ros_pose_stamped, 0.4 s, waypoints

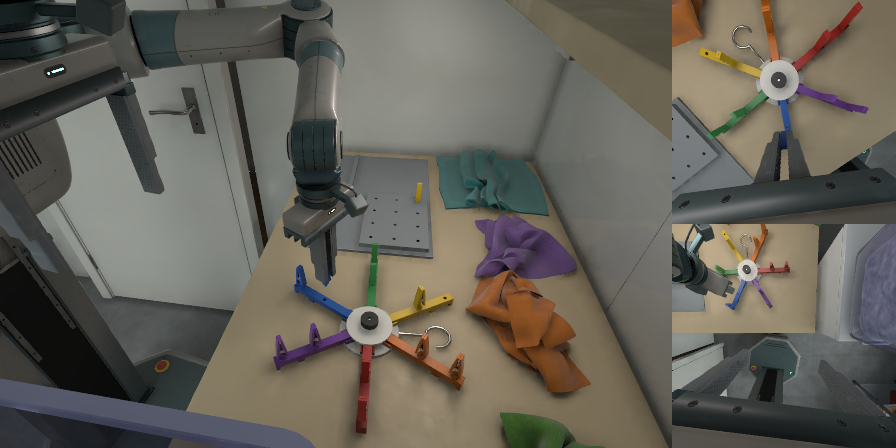R 412 -54 358, 0 0 -100, 0 -100 0, 128. L 564 180 91, 1 1 -100, -35 -94 -1, 11. Base. Camera 753 -278 592, -27 74 -62, 95 32 -3
right_pose: {position: {x: 0.4118, y: -0.0543, z: 0.3577}, orientation: {x: 1.000, y: 0.000, z: -0.001, w: 0.000}}
right_gripper: {position: 0.1280}
left_pose: {position: {x: 0.5640, y: 0.1800, z: 0.0909}, orientation: {x: -0.984, y: 0.178, z: -0.004, w: 0.004}}
left_gripper: {position: 0.0111}
base: {forward: 0.0000, left: 0.0000, turn_left: 0.000}

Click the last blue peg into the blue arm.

right_pose: {position: {x: 0.4116, y: -0.0538, z: 0.3578}, orientation: {x: 1.000, y: 0.000, z: -0.001, w: 0.001}}
left_pose: {position: {x: 0.5617, y: 0.1696, z: 0.0909}, orientation: {x: -0.987, y: 0.163, z: -0.004, w: 0.003}}
left_gripper: {position: 0.0001}
